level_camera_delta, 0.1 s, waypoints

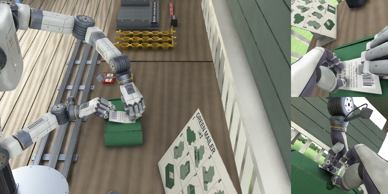R -157 1031 1292, 87 50 1, 50 -87 0, 13, tips 15 25 124, 16 62 125, 6 43 73, -10 41 63, -22 40 57. L -82 1045 1292, 1 100 0, -48 1 88, 25, tips 15 -26 124, 21 -67 125, 4 -67 125, -13 -68 121, -28 -70 109. Base. Camera 1135, -1 59 81, 100 1 0

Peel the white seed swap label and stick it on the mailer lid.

R470500490500499500497t500504500i499501500m500500501r500500501l500500501 L500510502500500501502t501499500i500497500m500498501l500501500 B500500500
